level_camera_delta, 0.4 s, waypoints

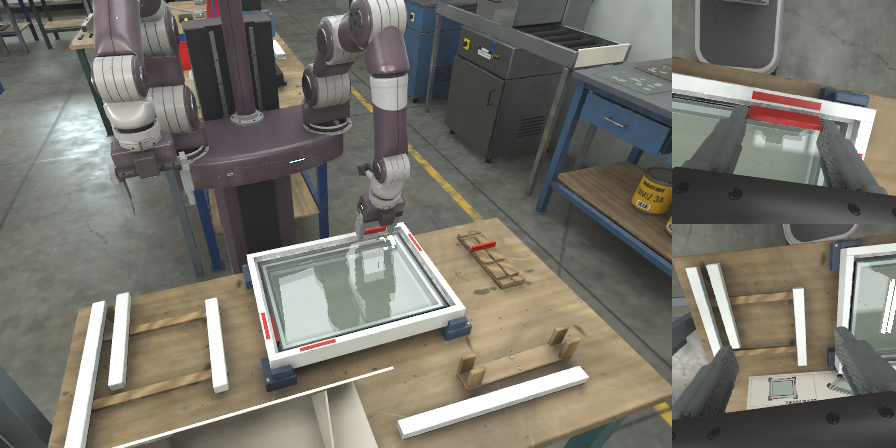R -324 431 626, 0 100 0, 92 0 39, 94. L 87 645 810, -9 95 29, 95 0 30, 69. Base. Camera 741, -1 61 79, 100 1 0

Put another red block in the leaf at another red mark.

R500500500 L501515498504500501490 B500500500
